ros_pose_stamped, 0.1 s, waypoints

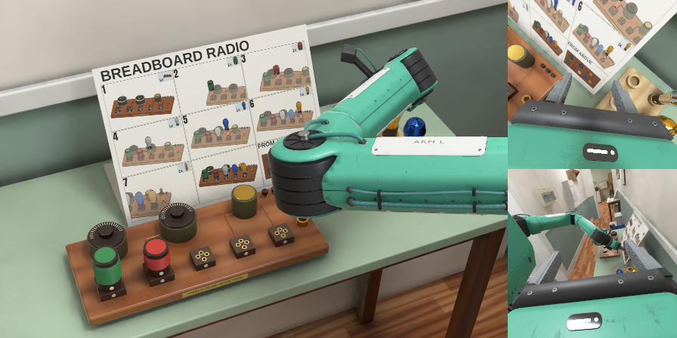R 481 -226 461, 9 99 -7, 99 -10 -9, 110. L 648 199 158, 63 23 -74, 33 -94 -1, 69. Camera -190 1024 1082, 59 -45 -67, -60 -80 1
right_pose: {position: {x: 0.4806, y: -0.2256, z: 0.4610}, orientation: {x: -0.562, y: -0.468, z: -0.482, w: 0.483}}
right_gripper: {position: 0.1100}
left_pose: {position: {x: 0.6479, y: 0.1988, z: 0.1579}, orientation: {x: -0.920, y: -0.156, z: -0.355, w: 0.065}}
left_gripper: {position: 0.0688}

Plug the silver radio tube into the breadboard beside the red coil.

right_pose: {position: {x: 0.4805, y: -0.2259, z: 0.4610}, orientation: {x: -0.562, y: -0.469, z: -0.482, w: 0.482}}
left_pose: {position: {x: 0.6740, y: 0.1243, z: 0.1621}, orientation: {x: -0.918, y: -0.161, z: -0.356, w: 0.068}}
